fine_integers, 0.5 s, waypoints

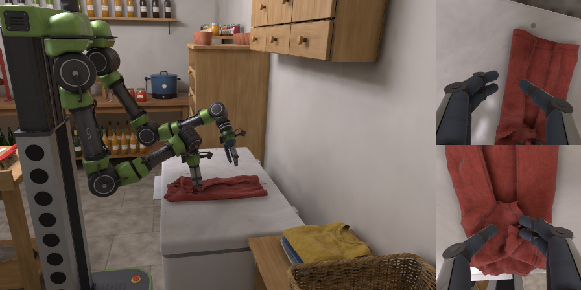R 469 -51 899, 15 -1 -99, 4 -100 1, 34, tips 0 -26 145, 12 25 146, -12 25 146. L 648 44 952, 24 0 -97, 11 -99 2, 32, tips 0 25 145, 12 -24 147, -12 -24 147. Base. Camera 374 -1263 1484, 14 94 -32, 99 -15 1
46861,-5092,89907,31243,603,2296,3406,0,-2635,14529,1152,2467,14640,-1151,2494,14637,64790,4408,95169,31029,1833,3792,3202,0,2538,14545,1152,-2398,14658,-1152,-2351,14677,0,0,0

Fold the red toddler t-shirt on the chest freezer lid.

46829,-4908,88186,31289,241,2195,3530,0,-2692,14581,1152,2478,14634,-1151,2558,14687,58665,6053,95754,30645,3470,3100,3200,0,2526,14629,1151,-2479,14643,-1152,-2395,14716,5,20,-2
